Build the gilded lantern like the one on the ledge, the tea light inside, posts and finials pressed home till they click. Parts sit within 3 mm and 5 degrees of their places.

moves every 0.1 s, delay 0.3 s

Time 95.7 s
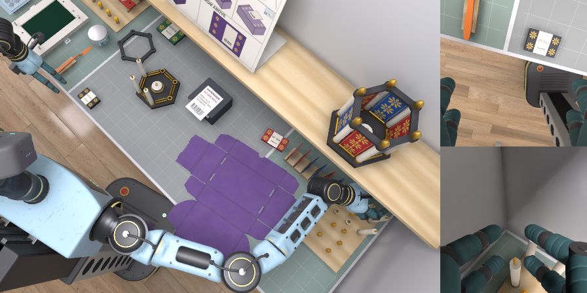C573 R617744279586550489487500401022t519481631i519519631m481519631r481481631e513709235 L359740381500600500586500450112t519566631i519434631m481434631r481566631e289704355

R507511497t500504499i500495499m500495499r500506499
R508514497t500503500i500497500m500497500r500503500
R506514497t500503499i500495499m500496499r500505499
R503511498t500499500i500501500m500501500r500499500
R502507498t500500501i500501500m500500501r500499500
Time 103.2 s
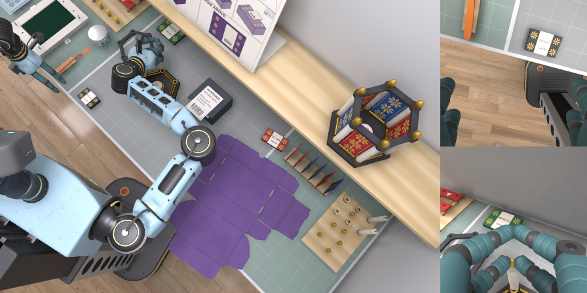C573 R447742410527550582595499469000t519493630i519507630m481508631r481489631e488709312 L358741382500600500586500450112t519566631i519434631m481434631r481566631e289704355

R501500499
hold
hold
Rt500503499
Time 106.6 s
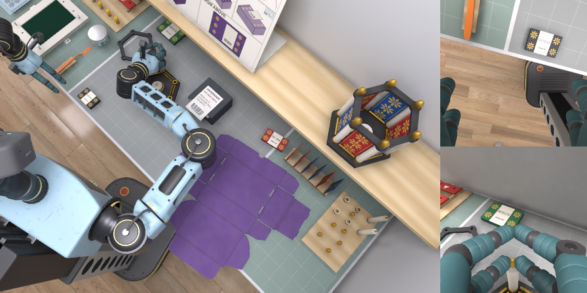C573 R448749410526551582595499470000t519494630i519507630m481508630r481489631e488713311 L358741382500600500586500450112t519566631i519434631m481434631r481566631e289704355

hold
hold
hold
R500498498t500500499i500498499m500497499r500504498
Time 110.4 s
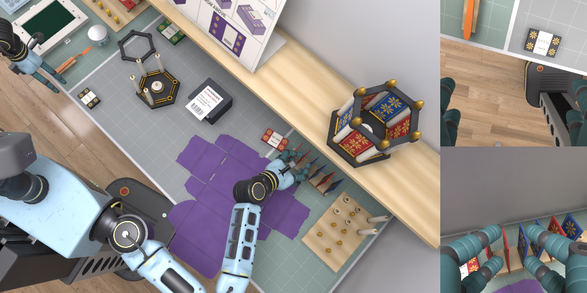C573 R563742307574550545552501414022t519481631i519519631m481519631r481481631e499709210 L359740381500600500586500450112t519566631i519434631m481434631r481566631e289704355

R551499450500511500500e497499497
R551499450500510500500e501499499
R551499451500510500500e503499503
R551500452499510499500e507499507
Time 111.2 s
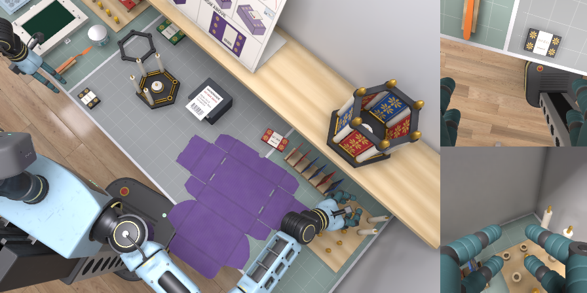C573 R600742273582550526530500405022t519481631i519519631m481519631r481481631e497708209 L359740381500600500586500450112t519566631i519434631m481434631r481566631e289704355

R530502476
R518500487
R508500494
hold
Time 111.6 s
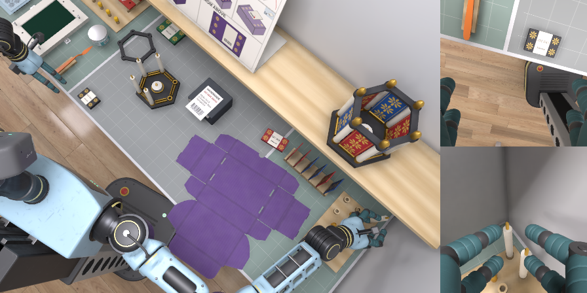C573 R613743262584551520523500403022t519481631i519519631m481519631r481481631e500708212 L359740381500600500586500450112t519566631i519434631m481434631r481566631e289704355

hold
hold
hold
hold
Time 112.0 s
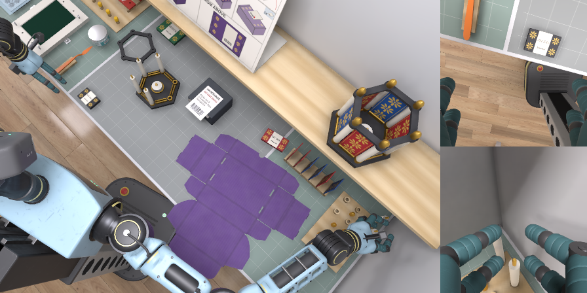C573 R617744259584550519522500402022t519481631i519519631m481519631r481481631e502708215 L359740381500600500586500450112t519566631i519434631m481434631r481566631e289704355

R498499500
R497499501
hold
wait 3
R503505500t500502499i500497499m500497499r500502499
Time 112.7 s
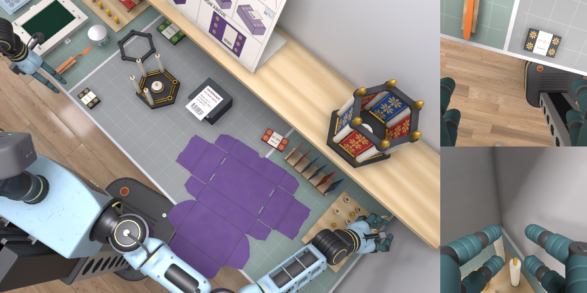C573 R617744260584550519522500402022t519481631i519519631m481519631r481481631e502708215 L359740381500600500586500450112t519566631i519434631m481434631r481566631e289704355

R507511500t500505499i500492498m500492498r500507498
R508514501t500501499i500497499m500498499r500502499
R507514501t500503499i500494498m500494498r500506498
R504511499t500500501i500499500m500500501r500500501
R501508499t500503500i500495499m500495499r500504499
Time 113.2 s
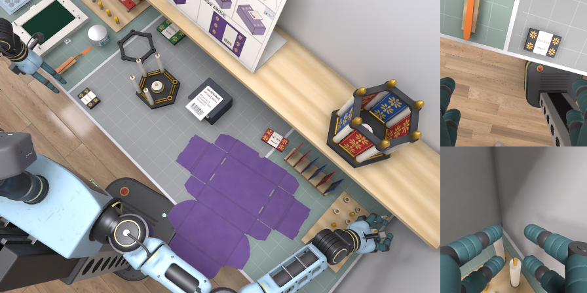C573 R618745260584550519522500402018t519483630i519517631m481517630r481483630e503708216 L359740381500600500586500450112t519566631i519434631m481434631r481566631e289704355

Rt500506498i500491497m500492497r500508497
Rt500499500i500503501m500503501r500498501
Rt500498501
R499499500t500496502m500507503r500493503
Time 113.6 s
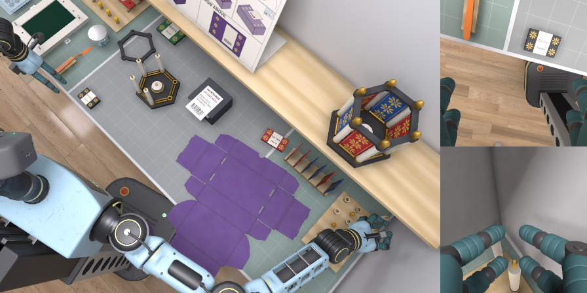C573 R620750260584550519522500402012t519484631i519513630m481513630r481486630e505708218 L359740381500600500586500450112t519566631i519434631m481434631r481566631e289704355

Rr500497501
Ri500502501
hold
Rt500505500i500496500m500494499r500504500
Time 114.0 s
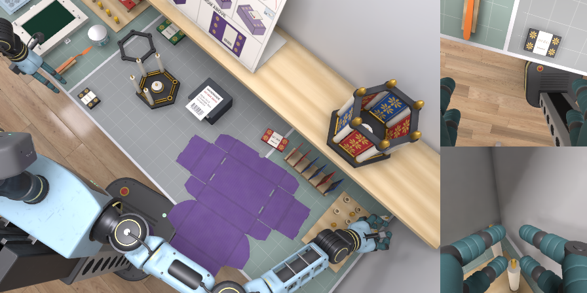C573 R620750260584550519522500402014t519484631i519515630m481515631r481484631e505708218 L359740381500600500586500450112t519566631i519434631m481434631r481566631e289704355

R499500500i500495500
Rt500505500m500494500
Rt500505500i500495500m500495500r500504500
R499500499t500505500i500495500m500496500r500504500
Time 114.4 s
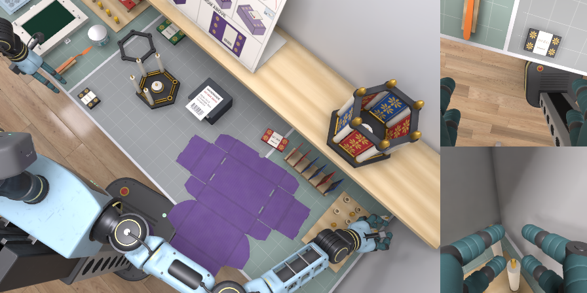C573 R620750260584550519522500402015t519485631i519515631m481516631r481485631e505708218 L359740381500600500586500450112t519566631i519434631m481434631r481566631e289704355

Rt500505500i500495500m500495500r500504500
R499499499t500505500i500495500m500499500r500499500
Rt500501499i500498499m500497499r500503499
R499497500t500505497i500492496m500491495r500509496
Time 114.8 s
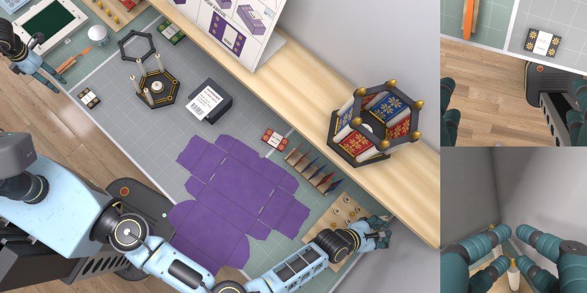C573 R620751260584550519522500402002t519491631i519509631m481509631r481489631e505709218 L359740381500600500586500450112t519566631i519434631m481434631r481566631e289704355

R499494500t500502498i500496497m500495497r500506498
R499488500i500497498
R499481499
R499480499
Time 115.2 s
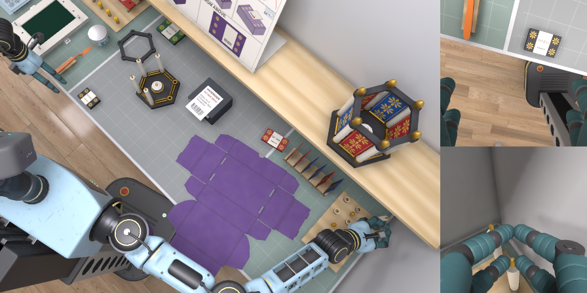C573 R620750260584550519522500402000t519494630i519506631m481508631r481490631e505708218 L359740381500600500586500450112t519566631i519434631m481434631r481566631e289704355

hold
hold
R499497500
hold
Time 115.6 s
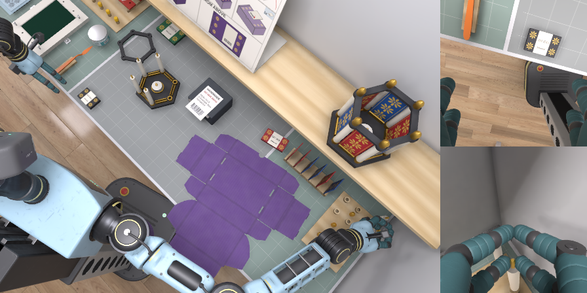C573 R620745260584550519522500402000t519494630i519507630m481508631r481490631e504708218 L359740381500600500586500450112t519566631i519434631m481434631r481566631e289704355

hold
hold
hold
hold
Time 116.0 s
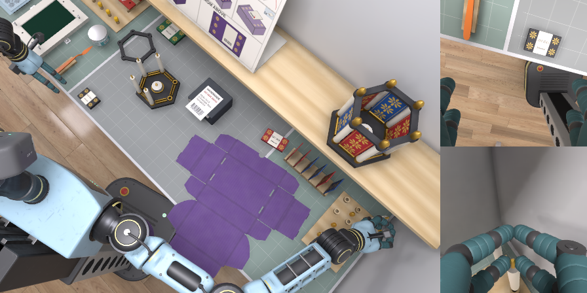C573 R620745260584550519522500402000t519494630i519507630m481508631r481490631e504708218 L359740381500600500586500450112t519566631i519434631m481434631r481566631e289704355

hold
hold
R489495506
R478490513500499500500
R464486522500497499500e486500480
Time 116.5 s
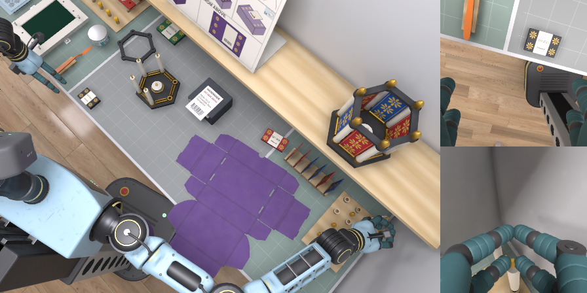C573 R620745260584550519522500402000t519494630i519507630m481508631r481490631e504708218 L359740381500600500586500450112t519566631i519434631m481434631r481566631e289704355

R453484528500495499500e483501477
R445485534500494500500e482502479
R442487538500493500500
R442489542500493500500
